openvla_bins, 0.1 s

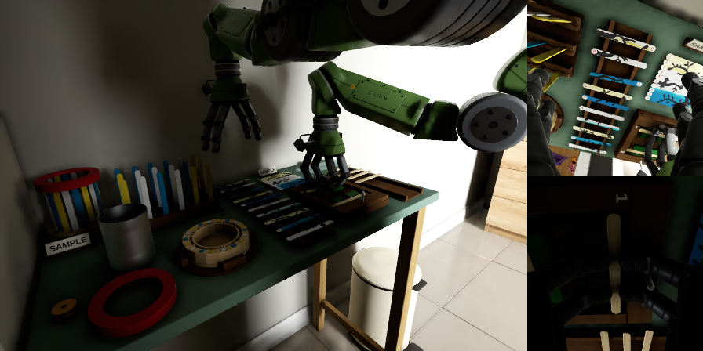R 153 31 686, 4 94 33, -56 -25 79, 6, tips 18 -11 130, 18 11 130, -18 11 130, -18 -11 131. L -76 -88 674, 4 94 33, 63 -28 73, 126, tips 18 74 147, 18 -74 147, -18 -74 147, -18 74 147. Base. Camera 280, -4 -94 -33

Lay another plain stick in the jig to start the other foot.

128 128 128 128 128 128 23 128 128 128 128 128 128 128 128 128 128 127 128 128 128 128 128 128 128 255 128 128 128 128 128 128 128 128 128 128 128 128 128 128 128
